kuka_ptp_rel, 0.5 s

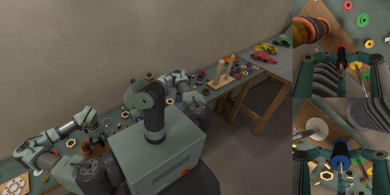R joints 76 31 -88 122 -140 113 135, 390 -103 77, 0 0 -100, -16 99 0, 39, tips 0 -30 132, 23 12 132, -24 14 132. L joints 74 40 -85 125 -140 114 35, 393 159 77, 0 0 -100, 98 -18 0, 20, tips 0 19 132, 16 -8 132, -16 -8 132. Torso joints 365. Base. Camera -230 152 924, 64 -33 -69, -52 -85 -7

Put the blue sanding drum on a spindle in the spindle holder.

R: PTP_REL {A1 -0.10, A2 0.00, A3 -0.04, A4 0.03, A5 -0.09, A6 -0.03, A7 0.05}
R: GRIP(44.6)
R: SET_thumb({thumb_x 0.0, thumb_y -8.0, thumb_z 1.6})
R: SET_index({index_x 11.4, index_y 5.3, index_z 4.4})
R: SET_middle({middle_x -12.2, middle_y 4.8, middle_z 4.9})
L: PTP_REL {A1 -0.09, A2 0.02, A3 -0.04, A4 -0.02, A5 -0.06, A6 -0.08, A7 0.00}
L: GRIP(25.6)
L: SET_thumb({thumb_x 0.0, thumb_y 7.1, thumb_z 1.8})
L: SET_index({index_x 6.9, index_y -4.2, index_z 2.8})
L: SET_middle({middle_x -7.8, middle_y -4.2, middle_z 2.9})
